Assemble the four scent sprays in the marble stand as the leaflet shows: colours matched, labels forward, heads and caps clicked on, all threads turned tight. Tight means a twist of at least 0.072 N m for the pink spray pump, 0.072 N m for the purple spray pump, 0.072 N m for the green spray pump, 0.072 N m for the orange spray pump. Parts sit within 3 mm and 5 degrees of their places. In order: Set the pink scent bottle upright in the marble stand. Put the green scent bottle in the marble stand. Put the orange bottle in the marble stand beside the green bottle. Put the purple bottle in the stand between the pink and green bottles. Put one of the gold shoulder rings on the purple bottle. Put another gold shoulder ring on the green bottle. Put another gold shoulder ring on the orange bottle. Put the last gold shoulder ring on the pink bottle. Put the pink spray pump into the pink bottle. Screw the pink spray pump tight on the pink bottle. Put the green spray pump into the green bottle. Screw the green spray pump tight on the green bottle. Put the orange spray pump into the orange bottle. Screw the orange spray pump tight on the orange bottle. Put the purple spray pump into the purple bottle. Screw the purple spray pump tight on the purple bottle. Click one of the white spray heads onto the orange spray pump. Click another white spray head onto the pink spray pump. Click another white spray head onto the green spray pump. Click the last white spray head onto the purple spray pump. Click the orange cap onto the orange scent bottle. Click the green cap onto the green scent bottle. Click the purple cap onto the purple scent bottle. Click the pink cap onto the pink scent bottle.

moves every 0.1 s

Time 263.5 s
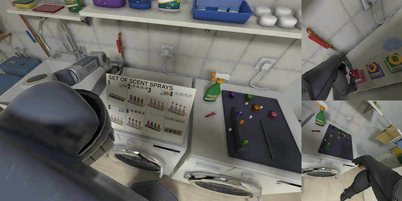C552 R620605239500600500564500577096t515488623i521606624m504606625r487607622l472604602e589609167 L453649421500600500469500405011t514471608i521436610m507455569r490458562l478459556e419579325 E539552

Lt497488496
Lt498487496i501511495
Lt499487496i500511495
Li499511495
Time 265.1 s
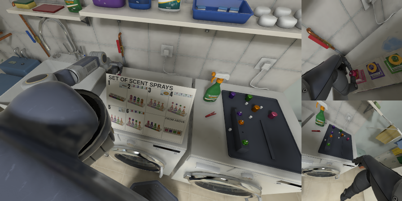C552 R620605239500600500564500577096t515488623i521606624m504606625r487607622l472604602e589609167 L453649421500600500469500405009t517470607i519437609m507455569r490458562l478459556e419579325 E539552

Lt498492497i502509496
Lt498492497i503509496
Lt497491497
Lt497490497i503510496
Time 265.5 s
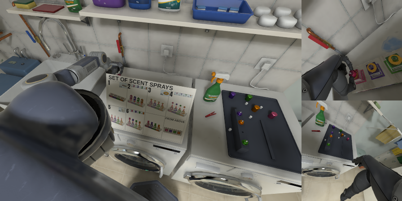C552 R620605239500600500564500577096t515488623i521606624m504606625r487607622l472604602e588609167 L453649421500600500469500405007t512468607i522438609m507455569r490458562l478459556e419579325 E539552

Lt498490497
Lt500490497i501510496
hold
Lt498500500i503501500
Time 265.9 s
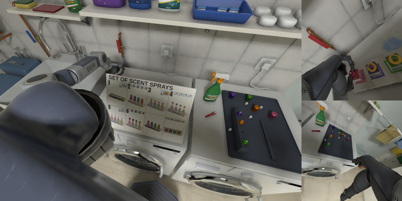C552 R620605239500600500564500577096t515488623i521606624m504606625r487607622l472604602e589609167 L453649421500600500469500405002t508466607i527441608m507455569r490458562l478459556e419579325 E539552

Lt496503500i503497500
Lt496504500i503496500
Lt500504500i500495500
L500500499t506504500i495494501
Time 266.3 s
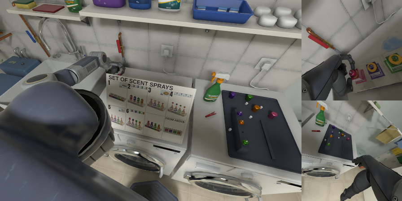C552 R620605239500600500564500577096t515488623i521606624m504606625r487607622l472604602e589609167 L453649421500600500469500405008t506470607i529438608m507455569r490458562l478459556e419579325 E539552

Lt511504500i491495501
Lt511503500i490496501
Lt507500500i493500500
Lt503495499i497506498
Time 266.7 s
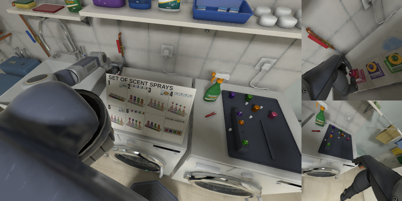C552 R620605239500600500564500577096t515488623i521606624m504606625r487607622l472604602e589609166 L453649421500600500469500405013t518472607i518434608m507455569r490458562l478459556e419579325 E539552

Lt501491498i500510497
Lt499491497i501510497
Li502510497
Li503510496
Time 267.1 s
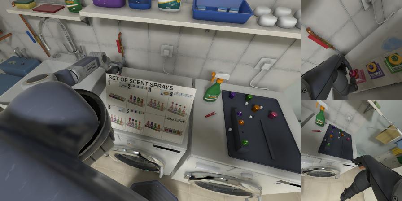C552 R620605239500600500564500577096t515488623i521606624m504606625r487607622l472604602e589609167 L453649421500600500469500405011t517472608i518436609m507455569r490458562l478459556e419579325 E539552

Lt498490496
Lt498489496i504510496
Lt497488496i503511495
Lt498488496i503511495
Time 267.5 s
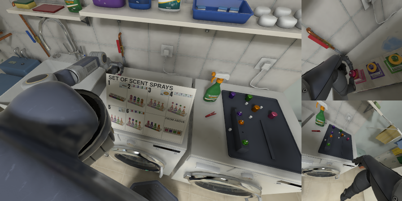C552 R620605239500600500564500577096t515488623i521606624m504606625r487607622l472604602e589609167 L453649421500600500469500405010t511471608i524437609m507455569r490458562l478459556e419579325 E539552

Lt499488496i501511495
Lt500488496
Lt498496499i501504499
Lt498499499i502501499
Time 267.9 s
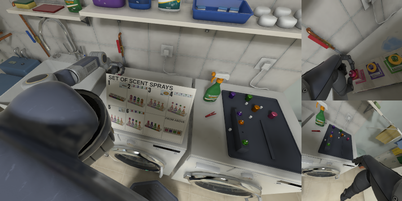C552 R620605239500600500564500577096t515488623i521606624m504606625r487607622l472604602e588609167 L453649421500600500469500405006t506468607i528439609m507455569r490458562l478459556e419579325 E539552

Lt498501499i503499499
Lt499502499i501498499
Lt504503500i497496500
Lt509504500i491495500
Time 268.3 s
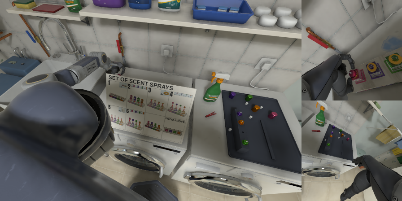C552 R620605239500600500564500577096t515488623i521606624m504606625r487607622l472604602e589609166 L453649421500600500469500405010t507470607i528436608m507455569r490458562l478459556e419579325 E539552

Lt512503500i489496500
Lt509501500i491499500
Lt505497499i496504499
Lt502493498i500509498
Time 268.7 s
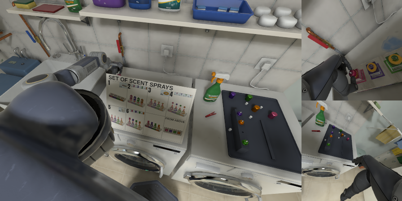C552 R620605239500600500564500577096t515488623i521606624m504606625r487607622l472604602e589609166 L453649421500600500469500405011t518471606i518436608m507455569r490458562l478459556e419579325 E539552

Lt501491497i501511497
Lt498492498
Li502507497
Lt498493498
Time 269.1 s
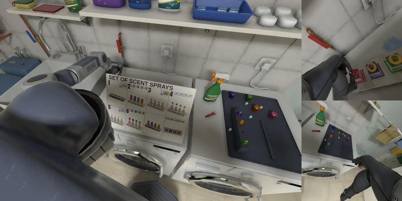C552 R620605239500600500564500577096t515488623i521606624m504606625r487607622l472604602e589609167 L453649421500600500469500405007t516469607i519439608m507455569r490458562l478459556e419579325 E539552

Lt497493497i503507497
Lt497492497i503508497
Lt497491497i503508497
Lt498491497i502509497
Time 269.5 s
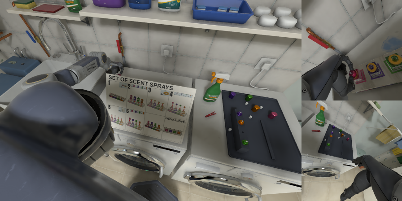C552 R620605239500600500564500577096t515488623i521606624m504606625r487607622l472604602e589609167 L453649421500600500469500405005t511467606i524440608m507455569r490458562l478459556e419579325 E539552

Lt499491497i501508497
Lt501491497i500508497
Lt498500500i503499500
Lt496503500i504496500
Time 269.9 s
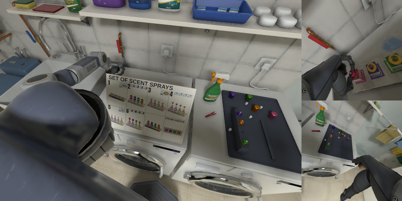C552 R620605239500600500564500577096t515488623i521606624m504606625r487607622l472604602e589609167 L453649421500600500469500405003t507466606i528442608m507455569r490458562l478459556e419579325 E539552

Lt497504500
Lt501504500i499495500
Lt507504500i493495500
L500499499t511504500i489495500
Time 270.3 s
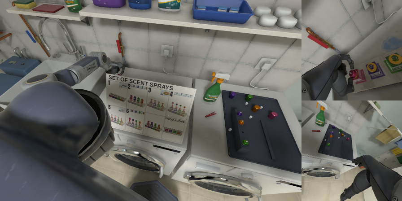C552 R620605239500600500564500577096t515488623i521606624m504606625r487607622l472604602e589609166 L453649421500600500469500405011t510471606i525435608m507455569r490458562l478459556e419579325 E539552

Lt511503500i490497500
Lt507499500i495502500
Lt503494499i499507499
Lt501490498i501511498
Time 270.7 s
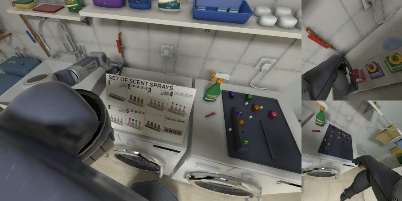C552 R620605239500600500564500577096t515488623i521606624m504606625r487607622l472604602e589609166 L453649421500600500469500405009t518470606i518437608m507455569r490458562l478459556e419579325 E539552

Lt499491498i501509498
Lt498492498
Lt498492497i502508496
Lt498493497i503507497
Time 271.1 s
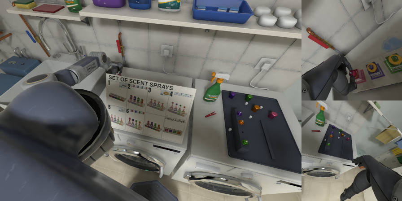C552 R620605239500600500564500577096t515488623i521606624m504606625r487607622l472604602e588609167 L453649421500600500469500405007t516468607i519439608m507455569r490458562l478459556e419579325 E539552

Lt497492497i503508497
Lt497492497i503508497
Lt497491497
Lt498491497i501509497
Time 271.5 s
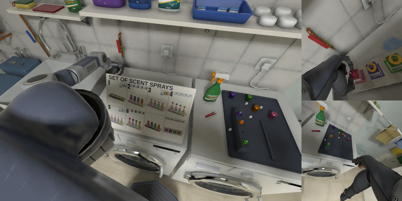C552 R620605239500600500564500577096t515488623i521606624m504606625r487607622l472604602e588609167 L453649421500600500469500405005t510467607i524440608m507455569r490458562l478459556e419579325 E539552

Lt500491497
Lt497499500i503501500
Lt497502500i504498500
Lt496504500i504496500
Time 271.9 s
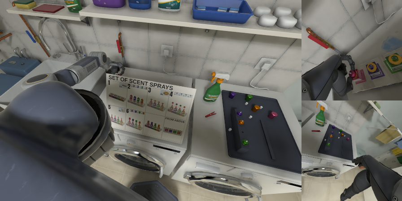C552 R620605239500600500564500577096t515488623i521606624m504606625r487607622l472604602e589609167 L453649421500600500469500405004t506467607i529441608m507455569r490458562l478459556e419579325 E539552

Lt500504500i502495500
Lt505504500i496494500
Lt510503500i491494501
Lt511503500i489496501
